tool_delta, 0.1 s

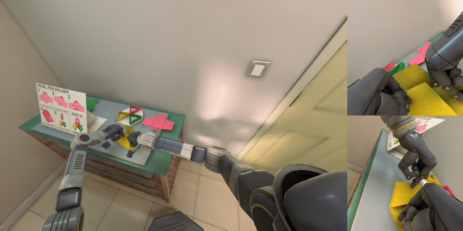R -250 649 400, -24 97 10, -75 -25 61, 0, tips 21 44 81, 18 43 122, 6 43 74, -10 40 66, -22 39 59. L -325 624 455, 21 94 27, -35 33 -88, 0, tips 21 -44 80, 17 -47 124, 6 -43 75, -10 -40 66, -22 -39 59. Base. Camera 675, 0 70 72, 100 0 0

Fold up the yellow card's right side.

R499497506501500500500t501500500i500497499m500501501r500500500l500500500 L477493489t500500500i499495501m500500500r500500500l500500500 B500500500
